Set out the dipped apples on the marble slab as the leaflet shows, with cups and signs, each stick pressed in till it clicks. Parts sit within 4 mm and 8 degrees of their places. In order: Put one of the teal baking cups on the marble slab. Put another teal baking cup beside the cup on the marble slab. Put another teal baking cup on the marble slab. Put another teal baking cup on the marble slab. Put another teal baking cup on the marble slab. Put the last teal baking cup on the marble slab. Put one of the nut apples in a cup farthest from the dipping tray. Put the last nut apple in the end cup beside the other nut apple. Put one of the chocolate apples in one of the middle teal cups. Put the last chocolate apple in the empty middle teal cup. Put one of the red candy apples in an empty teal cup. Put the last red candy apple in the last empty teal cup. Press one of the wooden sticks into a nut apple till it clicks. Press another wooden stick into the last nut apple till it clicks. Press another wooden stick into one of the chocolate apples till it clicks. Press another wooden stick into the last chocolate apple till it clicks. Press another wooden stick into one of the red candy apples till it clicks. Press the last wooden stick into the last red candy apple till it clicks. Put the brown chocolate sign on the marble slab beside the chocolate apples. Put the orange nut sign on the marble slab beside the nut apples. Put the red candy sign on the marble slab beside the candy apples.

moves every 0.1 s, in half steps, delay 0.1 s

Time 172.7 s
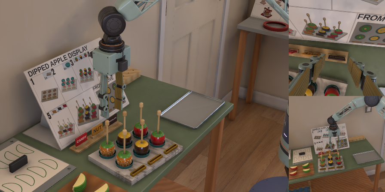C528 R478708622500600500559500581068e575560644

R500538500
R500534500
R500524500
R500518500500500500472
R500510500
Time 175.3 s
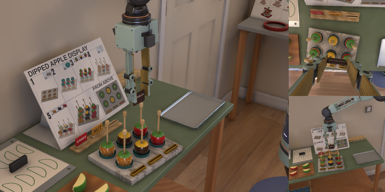C528 R506672581506600495564500577055e600542630

R549552425495502493500
R542574439495504495500
R532590454493504496500
R521600468493502496500
R512604480
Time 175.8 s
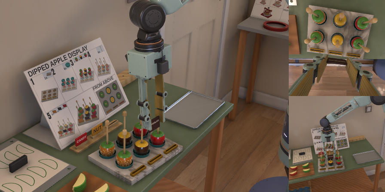C528 R516691565510599492566499575055e597548621

R509598488
R504580493
R502558498500502502500
R500528500
hold
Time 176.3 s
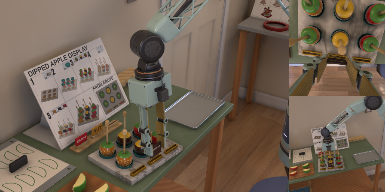C528 R517710563511599491566500575055e591555617

hold
R500502502
R500506502
R500510500
R500510500
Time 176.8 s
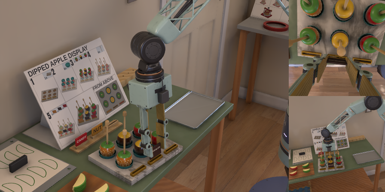C528 R517711564510599491566500575055e591555616

R500510500
R500508502
R500506500
R500504502
R498502502
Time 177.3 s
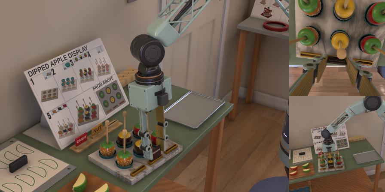C528 R517713564510599491566500575055e590556616

R500504500503500503500
R502506498508500510500
R503508497512500513500
R503506495512500513500
R503508495510500510500
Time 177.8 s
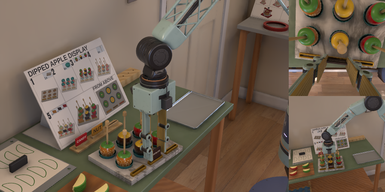C528 R517714563503600498567500575055e593555612

hold
hold
R500500498500498500511
hold
hold
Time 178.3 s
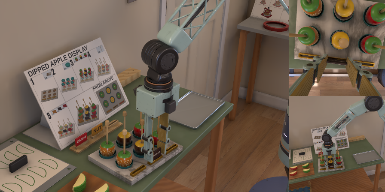C528 R518715563500600500566500575061e595555611

hold
hold
hold
hold
hold
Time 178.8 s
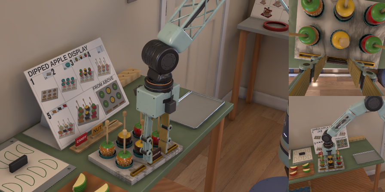C528 R518715563500600500566500575066e595555611

hold
hold
hold
hold
hold
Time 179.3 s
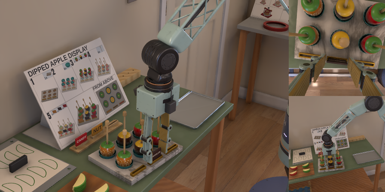C528 R518714563500600500566500575066e595555611

R498474502
R495446505
R483420515
R470418526500498500500
R452428541500496498500
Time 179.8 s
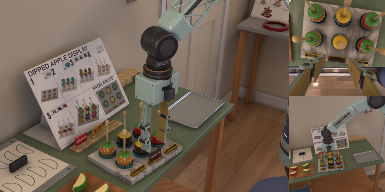C528 R514700566500600500566500576066e598549616

R438440550500496498500
R424466558500496498500
R421482563500496500500
R416498566502496500500
R416504568502496502503
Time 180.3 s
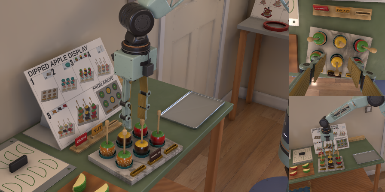C528 R495691581501600499563500578066e590552625

R418514566502496502503
R418518566502496502503
R421526565502496502500
R421536563
R431548555501498504500
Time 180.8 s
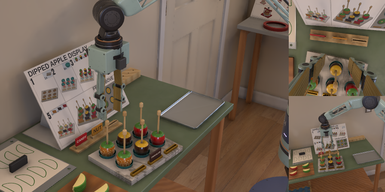C528 R474696598502600500560499580069e575564633

R443558545
R465556529
R483548515
R495528503
hold
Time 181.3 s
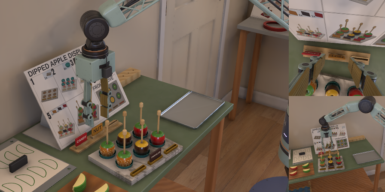C528 R465708605501600500559500581069e567573635

hold
hold
R500514500500500500500
R500528500
R498538500
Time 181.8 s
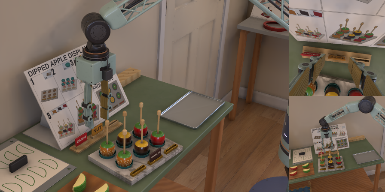C528 R466711605500600500559500581069e567573635

R500534500
R500526500
R500520500500500500471
R500512500
R500506500
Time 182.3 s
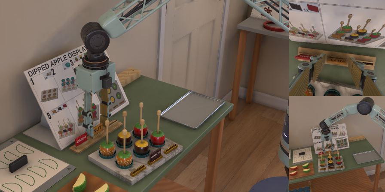C528 R465717605500600500559500581060e565576634

hold
hold
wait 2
R500478500
R502450498
R505420495
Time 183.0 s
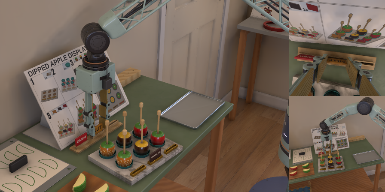C528 R465714604500600500559500581055e566574635

R509406488498502498500
R513400478499502496500
R519402469497502493500
R530412455497502493500
R536420444497502493500
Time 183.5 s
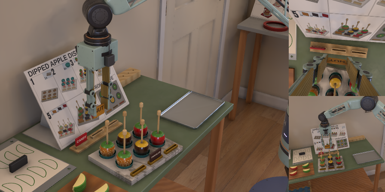C528 R469690599501600498561501579055e575564634

R543430431497502495500
R546444426497502493500
R554454418497504493500
R555466416
R558478412497502495500
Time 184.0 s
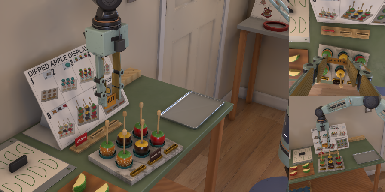C528 R482674580504600496563500578055e584557626

R558490412495502495500
R555510414495502493500
R554530418495502493500
R546556426495504495500
R540574439495504495500
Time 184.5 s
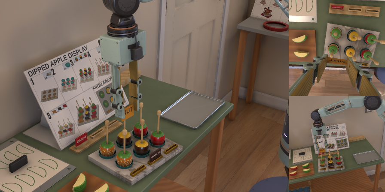C528 R496676558508600495564499576055e589557615

R528590455493502496500
R521600470493502496500
R512600482
R508594490
R505578495
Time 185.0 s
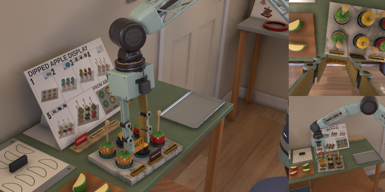C528 R502700548511599491566499575055e584566609

R500556498
R500528500
hold
hold
hold
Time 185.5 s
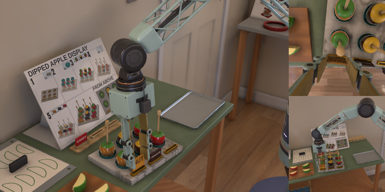C528 R503710548510599491566500575055e583568608

R500502500
R500506500
R498510500
R498510500
R500508500
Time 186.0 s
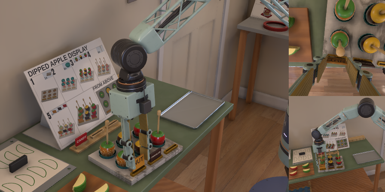C528 R503711548510599491566500575055e582569607

R500506500
R500506500
R500504502
R498502502
R500504502503500505500
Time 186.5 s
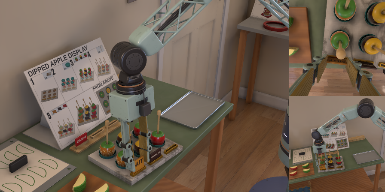C528 R503713548510599491566500575055e582569607

R502506498508500510500
R505508497512500513500
R505508497512500513500
R503508495510500510500
R503504497507500508500
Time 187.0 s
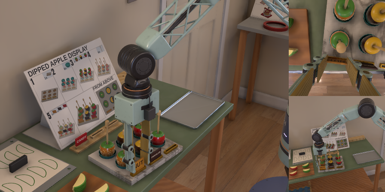C528 R503714547502600498566501575055e587567603

hold
hold
hold
R500502500500500498511
hold
